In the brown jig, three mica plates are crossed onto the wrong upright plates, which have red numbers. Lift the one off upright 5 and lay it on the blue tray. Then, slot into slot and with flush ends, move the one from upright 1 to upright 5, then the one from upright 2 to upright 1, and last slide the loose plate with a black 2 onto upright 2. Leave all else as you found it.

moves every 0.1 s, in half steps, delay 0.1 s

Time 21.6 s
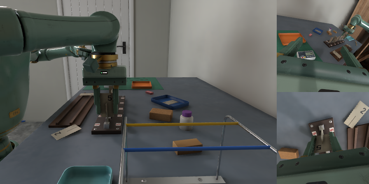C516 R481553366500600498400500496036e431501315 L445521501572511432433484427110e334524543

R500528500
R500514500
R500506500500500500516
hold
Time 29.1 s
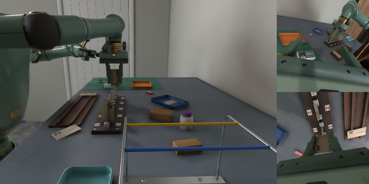C516 R479546430500600501400500496035e443497367 L445522501572511432433484427110e334524543

R499524501
R499520501
hold
hold
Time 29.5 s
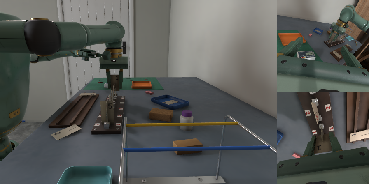C516 R479551430500600501400500496035e443501367 L445521501572511432433484427110e334524543

hold
R499518499
R499536499
R499540499
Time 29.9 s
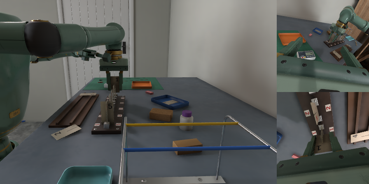C516 R479553430500600501400500496035e443502367 L445521501572511432433484427110e334524543

R497530500
R499514499
R499506499500500500516
hold
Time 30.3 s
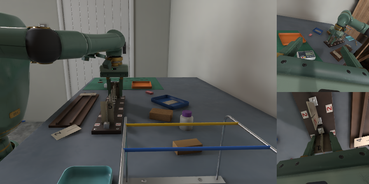C516 R479558430500600501400500496035e443505367 L445522501572511432433484427110e334524543

hold
R500498500
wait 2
R499486501
R499472501
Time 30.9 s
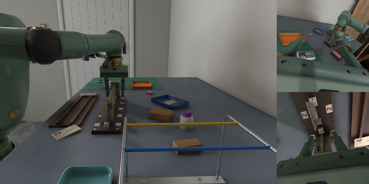C516 R479559430500600501400500496051e443506367 L445521501572511432433484427110e334524543

R500458500
R499446499
R499436499
R497436497500496500494
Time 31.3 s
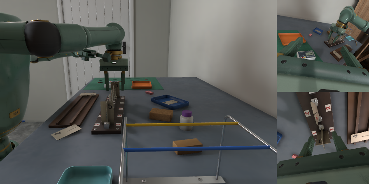C516 R479550430500600501400500496051e443500367 L445521501572511432433484427110e334524543

R494448484507478493500
R489462467515458487500
R487478453517444480500
R485490448517438477500e495526396
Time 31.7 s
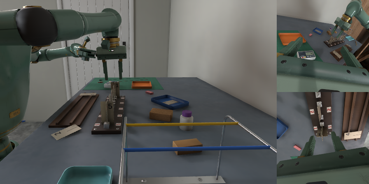C516 R478539427504600507402506480045e443495359 L445522501572511432433484427110e334524543

R483500443514436474500
R479504435513438469500
R476508430511440468500
R474512424510440466500
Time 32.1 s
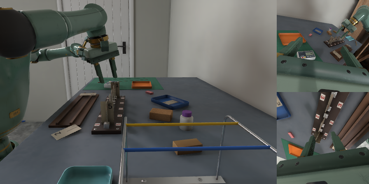C516 R474539415517596523424528441045e440501335 L445522501572511432433484427110e334524543

R474514421507440464500
R474518418505442461500
R473518417502444458500
R473520417501446456500
